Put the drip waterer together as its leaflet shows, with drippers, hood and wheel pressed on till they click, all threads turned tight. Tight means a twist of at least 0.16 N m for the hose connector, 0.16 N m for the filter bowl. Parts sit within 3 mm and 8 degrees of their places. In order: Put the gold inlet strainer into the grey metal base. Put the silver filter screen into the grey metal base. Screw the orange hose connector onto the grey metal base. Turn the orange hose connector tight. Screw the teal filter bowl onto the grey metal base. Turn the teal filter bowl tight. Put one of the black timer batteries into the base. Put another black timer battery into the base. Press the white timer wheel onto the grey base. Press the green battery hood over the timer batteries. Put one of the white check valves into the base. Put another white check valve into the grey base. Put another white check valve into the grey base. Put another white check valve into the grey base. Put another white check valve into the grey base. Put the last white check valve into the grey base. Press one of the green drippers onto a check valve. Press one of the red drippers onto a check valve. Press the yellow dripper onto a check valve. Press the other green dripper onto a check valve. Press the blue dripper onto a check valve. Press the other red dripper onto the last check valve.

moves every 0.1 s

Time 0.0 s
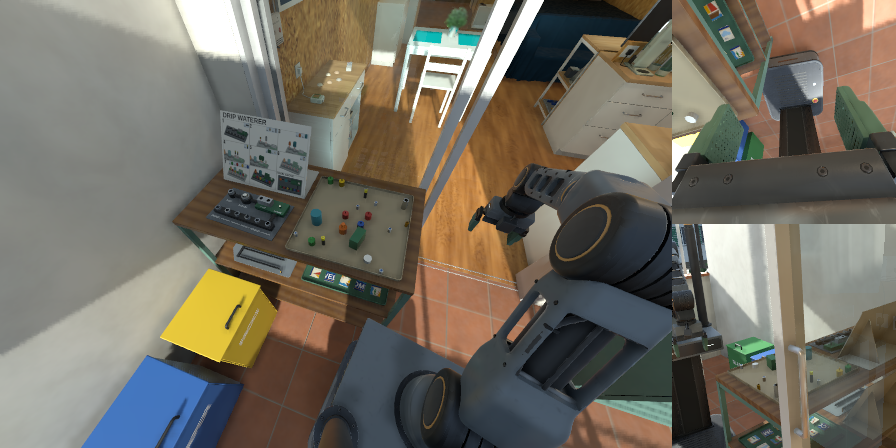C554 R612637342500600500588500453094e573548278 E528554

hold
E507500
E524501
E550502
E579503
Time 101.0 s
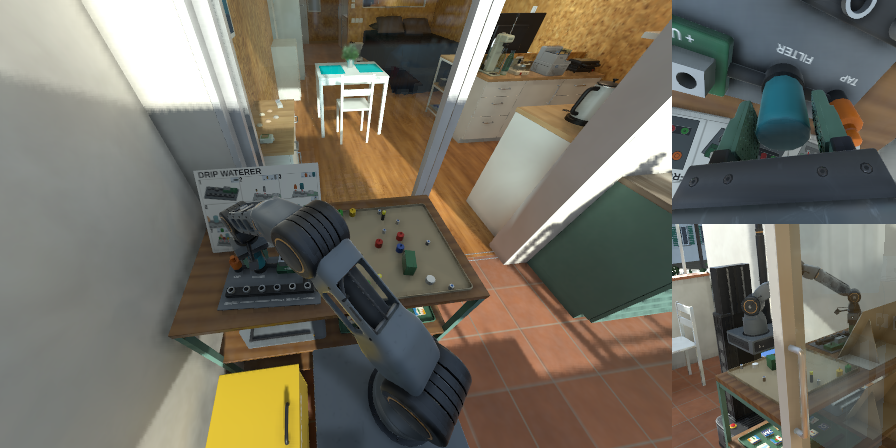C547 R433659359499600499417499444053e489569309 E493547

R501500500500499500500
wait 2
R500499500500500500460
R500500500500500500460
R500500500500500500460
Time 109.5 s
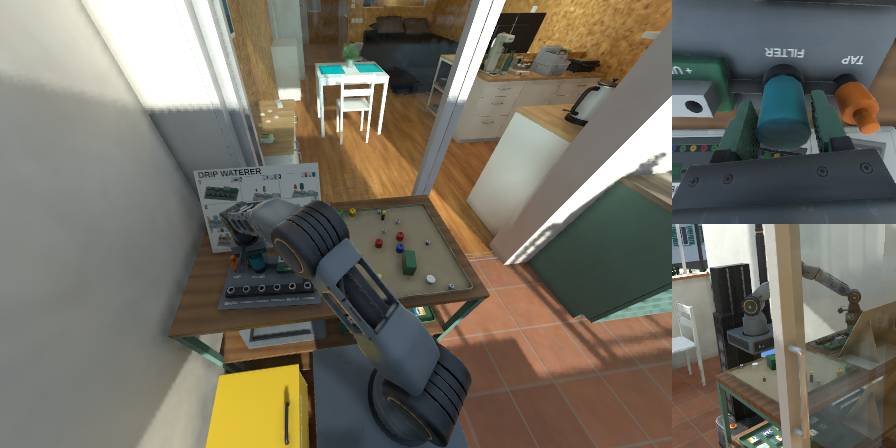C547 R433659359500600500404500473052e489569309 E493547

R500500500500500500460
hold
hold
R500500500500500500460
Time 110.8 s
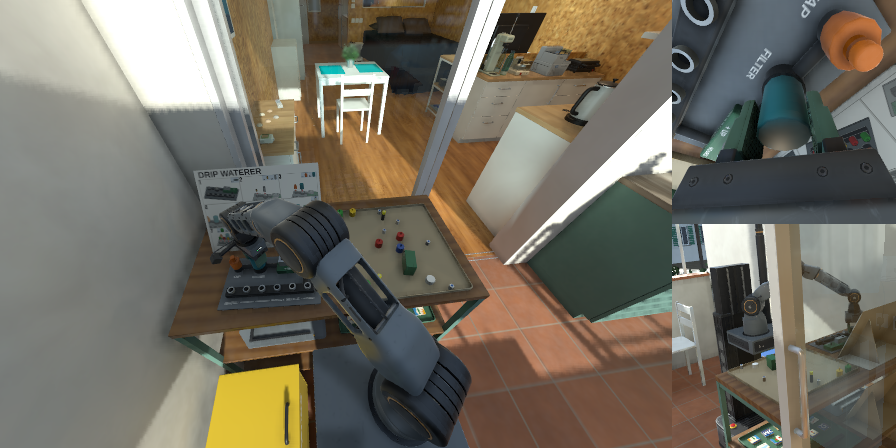C547 R434659359500600500420500560044e489569309 E493547

R500500500500554501500
R500500500499555501500
R500500500499555501500
R500500500500555501500
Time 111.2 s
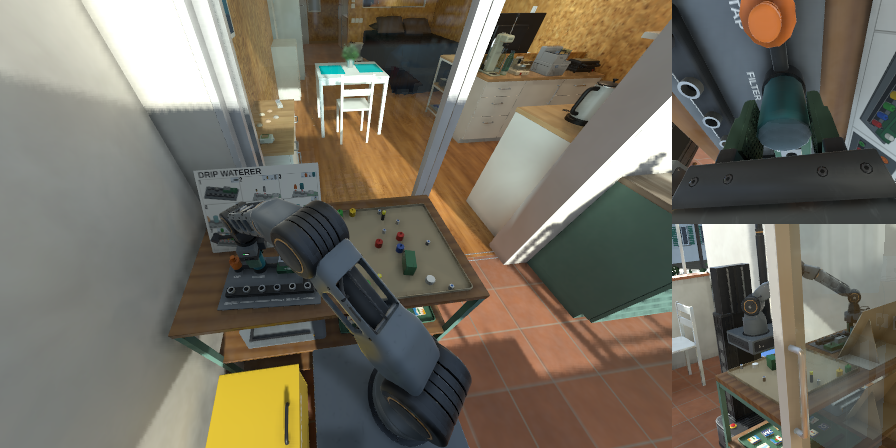C547 R434659359500600500499500600044e489570309 E493547

R500500500500555501500
R500500500499554501500
R500500500499554501500
R500500500500554501500
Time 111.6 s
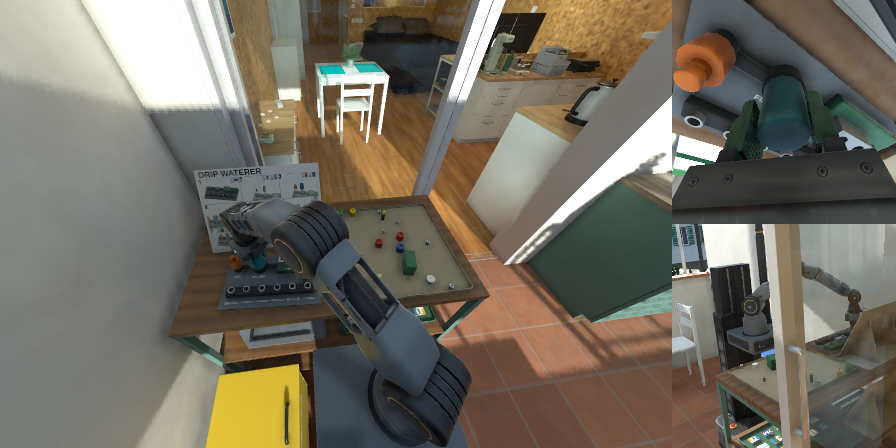C547 R434659359500600500572500569044e489570309 E493547

R500500500500554501500
R500500500500551501500
R500500500500544501500
R500500500500536501500
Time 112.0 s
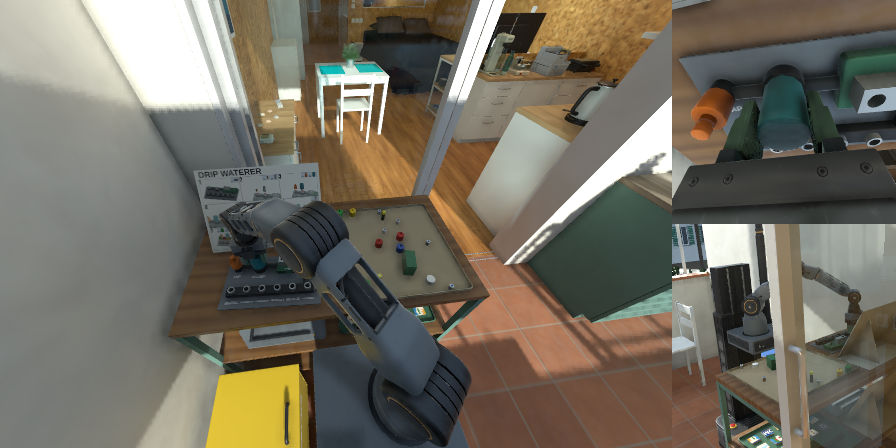C547 R434659359501600500600499506044e489570309 E493547

R500500500500530501500
R500500500500527501500
R500500500500526501500
R500500500500520501500
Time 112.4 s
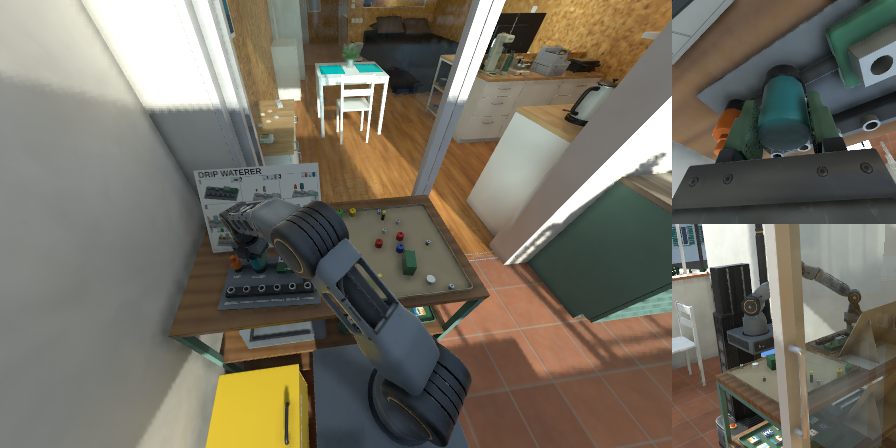C547 R434659359501600500594499467044e489570309 E493547

R500500500500510501500
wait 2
R500500500500501501510
R500500500500501501508
hold
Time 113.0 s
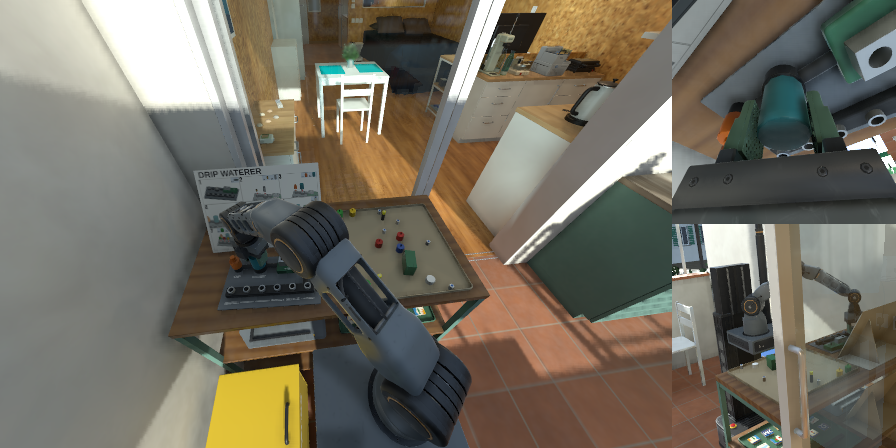C547 R434659359501600499593499463044e489570309 E493547

hold
R500498500
R500489500
R501477500
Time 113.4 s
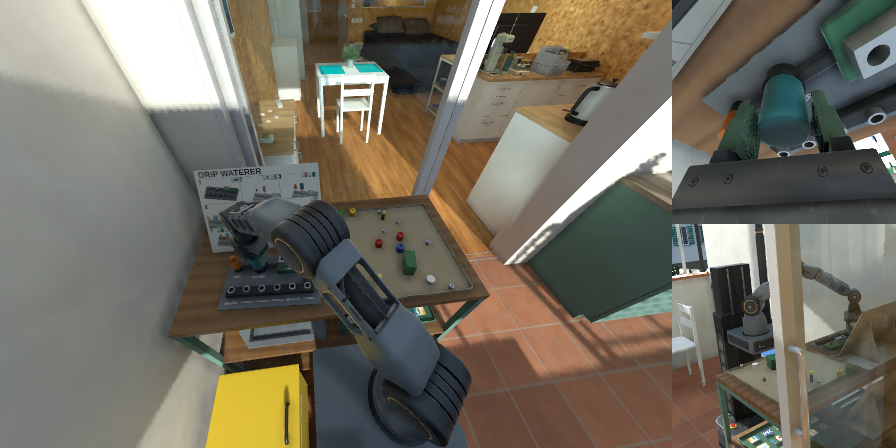C547 R434658359500600499592500462052e490569308 E493547

R504462499500499500500
R510453498500497500500
R527453496500495500500
R545461493500494500500
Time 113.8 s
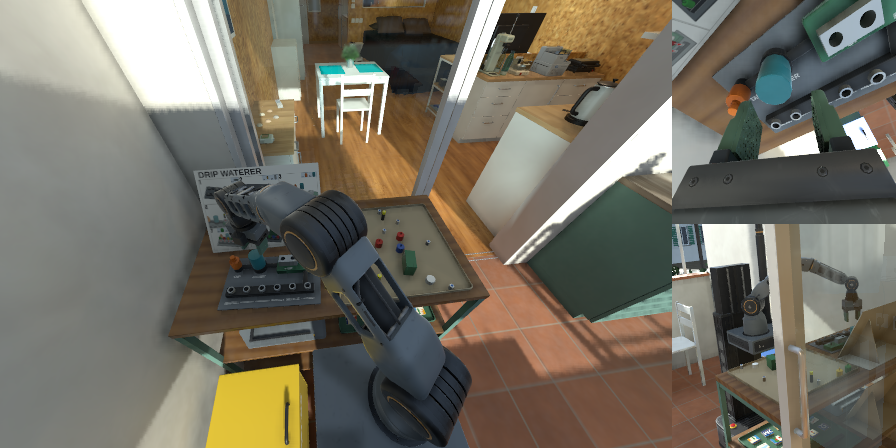C547 R439639358500600500594500466052e497559304 E493547

R559477491500493500500
R566494490500493499500
R568507490500493499500
R569513490500493499500
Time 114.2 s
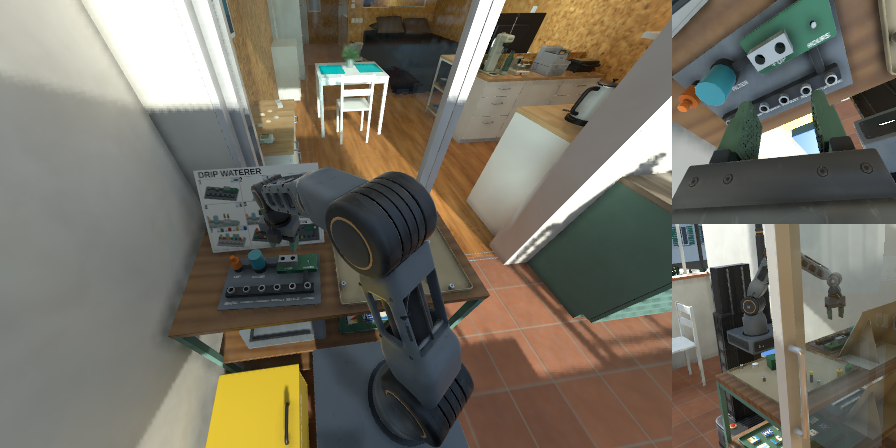C547 R466635354499600500597501476052e514546295 E493547

R569516490500493499500
R567517490500493499500
R567517490500493499500
R567517490500493499500
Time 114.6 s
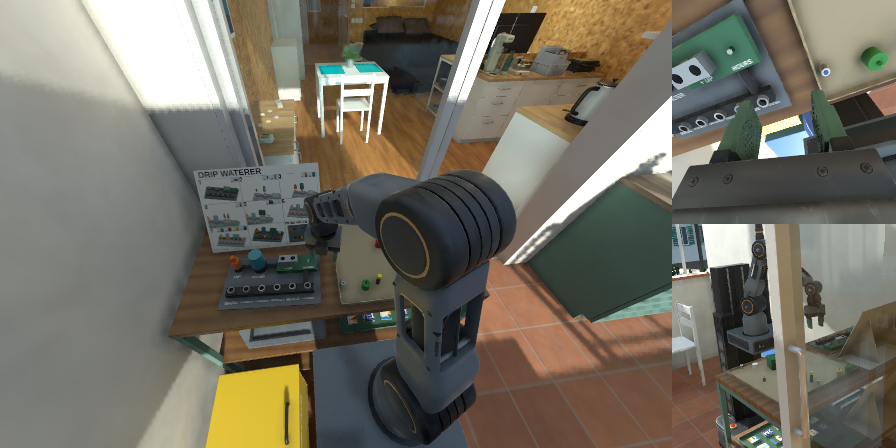C547 R495641349499600500599501486052e526541288 E493547

R567517490500493499500
R566517491500493499500
R558517492500494499500
R549516492500494499500
